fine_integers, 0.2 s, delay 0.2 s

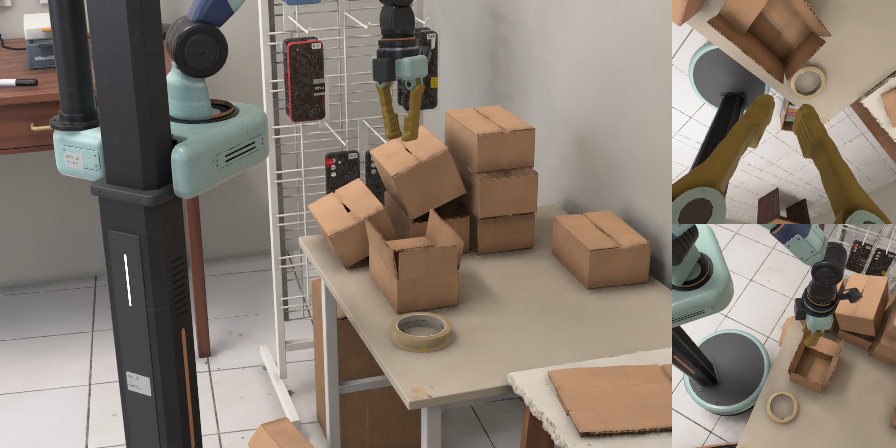R 276 -235 303, -9 -8 -99, -27 -96 11, 20. Camera -1269 -1040 834, 80 48 -37, 51 -86 -3
27645,-23489,30304,30128,-4298,-1220,2004

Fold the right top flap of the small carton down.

25389,-27459,23438,28283,-7942,-2277,94
